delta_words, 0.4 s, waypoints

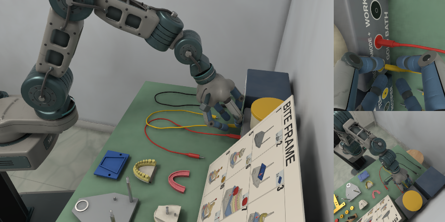R 179 546 646, 51 86 -8, -39 31 87, 37, tips 0 -26 158, 30 0 157, 0 30 157, -18 0 157. Base. Camera 607, -1 62 78, 100 2 0

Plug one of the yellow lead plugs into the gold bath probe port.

R left 16 down 15 away 6 tipnear 9 cw 1 tipright 15 open 1t500500500i500500500m500500500r500500500 B500500500
